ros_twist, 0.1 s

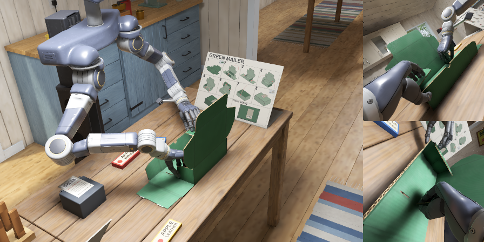R 430 -262 26, 25 -10 -96, 39 92 0, 0, tips 15 41 123, 20 52 126, 4 53 124, -12 55 120, -27 55 109. L 417 -21 83, 34 -53 -78, -47 62 -63, 50, tips 15 -16 124, 20 -81 125, 4 -82 125, -12 -78 121, -28 -80 109. Base. Camera 798 -1385 959, -25 83 -50, 96 26 -6

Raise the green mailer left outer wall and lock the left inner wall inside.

right_twist: {linear: {x: 0.000, y: 0.000, z: 0.000}, angular: {x: 0.00, y: 0.00, z: 0.00}}
right_gripper: {position: 0.000}
right_thumb: {thumb_x: 0.000, thumb_y: 0.000, thumb_z: 0.000}
right_index: {index_x: 0.000, index_y: 0.000, index_z: 0.000}
right_middle: {middle_x: 0.000, middle_y: 0.000, middle_z: 0.000}
right_ring: {ring_x: 0.000, ring_y: 0.000, ring_z: 0.000}
right_little: {little_x: 0.000, little_y: 0.000, little_z: 0.000}
left_twist: {linear: {x: 0.012, y: -0.003, z: -0.002}, angular: {x: -0.08, y: -0.08, z: -0.19}}
left_gripper: {position: 0.031}
left_thumb: {thumb_x: 0.000, thumb_y: 0.000, thumb_z: 0.000}
left_index: {index_x: 0.000, index_y: 0.000, index_z: 0.000}
left_middle: {middle_x: 0.000, middle_y: 0.000, middle_z: 0.000}
left_ring: {ring_x: 0.000, ring_y: 0.000, ring_z: 0.000}
left_little: {little_x: 0.000, little_y: 0.000, little_z: 0.000}
cmd_vel: {linear: {x: 0.000, y: 0.000}, angular: {z: 0.00}}
